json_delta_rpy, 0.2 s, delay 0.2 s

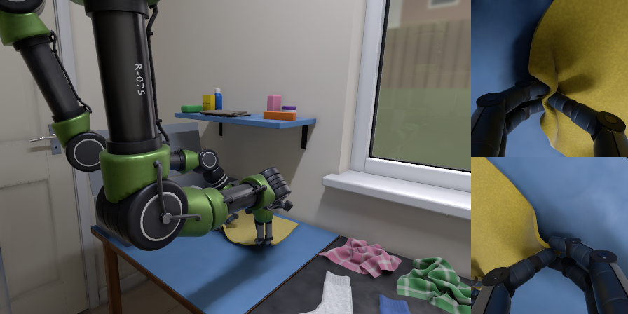R 521 -134 46, 20 14 -97, -61 -76 -23, 0, tips 0 -1 140, 12 8 145, -12 1 143. L 552 52 15, -4 4 -100, 71 -70 -6, 0, tips 0 7 139, 12 -9 143, -12 -9 142. Base. Camera -126 -588 467, 74 64 -22, 65 -76 1

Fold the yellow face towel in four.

{"left": {"position": {"x": 1.4, "y": -1.4, "z": -1.5}, "rotation": {"roll": 0.4, "pitch": 0.3, "yaw": 0.0}, "thumb": {"thumb_x": 0.0, "thumb_y": -0.9, "thumb_z": -0.5}, "index": {"index_x": 0.0, "index_y": 1.1, "index_z": -0.7}, "middle": {"middle_x": 0.0, "middle_y": 1.2, "middle_z": -0.6}}}
